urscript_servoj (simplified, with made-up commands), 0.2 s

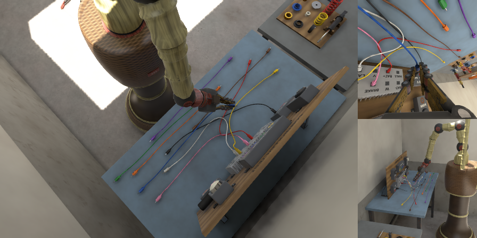R joints -3 13 76 79 -74 -42 31, 519 200 140, 30 65 -69, -80 57 18, 12. Torso joints 417. Base. Camera 679 -135 1046, -25 12 -96, 55 83 -4
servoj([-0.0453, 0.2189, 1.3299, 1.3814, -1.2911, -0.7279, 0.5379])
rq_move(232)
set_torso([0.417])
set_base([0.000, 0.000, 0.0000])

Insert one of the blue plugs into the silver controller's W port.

servoj([-0.0978, 0.1036, 1.3985, 1.4032, -1.0385, -0.6669, 0.4793])
rq_move(255)
set_base([0.000, 0.000, -0.0001])
